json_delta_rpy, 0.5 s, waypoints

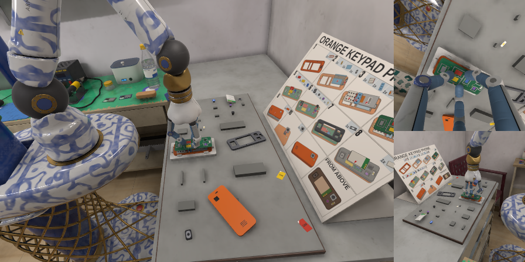R 397 -59 55, 1 0 -100, 99 -16 1, 24, tips 0 -20 146, 18 10 147, -18 10 147. Base. Camera 373 -513 453, 8 77 -63, 97 -21 -12

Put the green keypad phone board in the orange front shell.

{"arm": {"position": {"x": -4.0, "y": -2.2, "z": -3.3}, "rotation": {"roll": -0.1, "pitch": 0.2, "yaw": 0.0}, "grip": 0.07, "thumb": {"thumb_x": 0.0, "thumb_y": 3.3, "thumb_z": -1.3}, "index": {"index_x": -4.0, "index_y": -1.9, "index_z": -1.7}, "middle": {"middle_x": 4.0, "middle_y": -1.9, "middle_z": -1.7}}, "base": {"forward": 0.1, "left": -0.1, "turn_left": 0.0}}
